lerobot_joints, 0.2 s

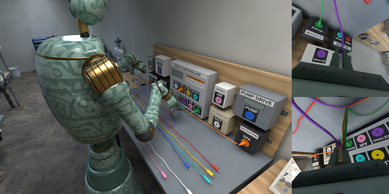R joints 24 5 -43 102 13 -113 100, 505 -114 131, 66 -28 -70, 41 91 2, 13. L joints 15 31 -4 124 46 -113 73, 489 369 229, 64 29 -71, -39 92 2, 12. Torso joints 403. Base. Camera -37 -734 655, 38 79 -48, 89 -46 -6
{"right_j1.pos": 24.1, "right_j2.pos": 5.3, "right_j3.pos": -43.4, "right_j4.pos": 101.6, "right_j5.pos": 12.9, "right_j6.pos": -112.8, "right_j7.pos": 100.0, "right_grip.pos": 12, "left_j1.pos": 14.5, "left_j2.pos": 31.3, "left_j3.pos": -4.1, "left_j4.pos": 124.2, "left_j5.pos": 45.6, "left_j6.pos": -113.4, "left_j7.pos": 73.4, "left_grip.pos": 11, "t1.pos": 402.8, "forward.pos": 0.0, "left.pos": 0.0, "turn_left.pos": 0.0}

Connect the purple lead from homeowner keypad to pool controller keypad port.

{"right_j1.pos": 23.7, "right_j2.pos": 4.4, "right_j3.pos": -43.6, "right_j4.pos": 101.8, "right_j5.pos": 11.6, "right_j6.pos": -113.3, "right_j7.pos": 99.9, "right_grip.pos": 0, "left_j1.pos": 13.2, "left_j2.pos": 31.4, "left_j3.pos": -3.0, "left_j4.pos": 124.4, "left_j5.pos": 45.3, "left_j6.pos": -112.9, "left_j7.pos": 74.2, "left_grip.pos": 0, "t1.pos": 402.6, "forward.pos": 0.2, "left.pos": -1.0, "turn_left.pos": -0.1}
